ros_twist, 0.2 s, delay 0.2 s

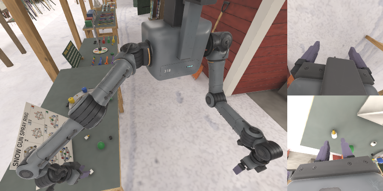R 318 -606 70, -27 33 -90, -78 -62 0, 36. L 542 206 48, 0 0 -100, 0 -100 0, 94. Base. Camera 641 -354 832, -70 18 -69, 28 96 -3

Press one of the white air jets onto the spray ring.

right_twist: {linear: {x: -0.018, y: 0.039, z: -0.071}, angular: {x: 0.01, y: 0.00, z: -0.21}}
right_gripper: {position: 0.036}
left_twist: {linear: {x: 0.000, y: 0.000, z: 0.000}, angular: {x: 0.00, y: 0.00, z: 0.00}}
left_gripper: {position: 0.094}
cmd_vel: {linear: {x: 0.000, y: 0.000}, angular: {z: 0.00}}
